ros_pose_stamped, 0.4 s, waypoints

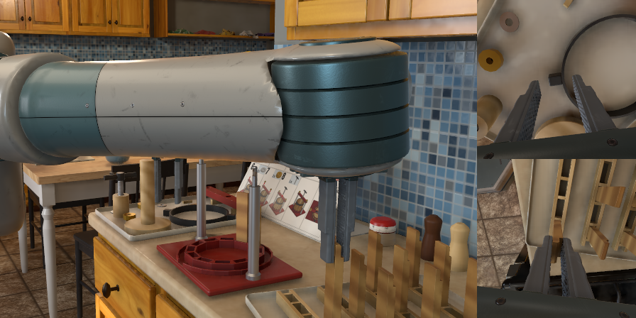R 497 -369 167, 0 0 -100, 97 -25 0, 13. L 597 432 54, 0 0 -100, 70 -71 0, 46. Base. Camera -26 -955 443, 51 84 -18, 85 -52 1
right_pose: {position: {x: 0.4970, y: -0.3688, z: 0.1670}, orientation: {x: -0.790, y: -0.613, z: -0.002, w: 0.000}}
right_gripper: {position: 0.0130}
left_pose: {position: {x: 0.5966, y: 0.4325, z: 0.0541}, orientation: {x: -0.925, y: -0.381, z: -0.002, w: 0.000}}
left_gripper: {position: 0.0463}
base: {forward: 0.0000, left: 0.0000, turn_left: 0.000}

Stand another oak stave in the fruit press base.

right_pose: {position: {x: 0.4944, y: -0.2218, z: 0.2144}, orientation: {x: -0.675, y: -0.737, z: 0.000, w: -0.001}}
right_gripper: {position: 0.0009}
left_pose: {position: {x: 0.5970, y: 0.4329, z: 0.0536}, orientation: {x: -0.925, y: -0.381, z: -0.001, w: 0.000}}
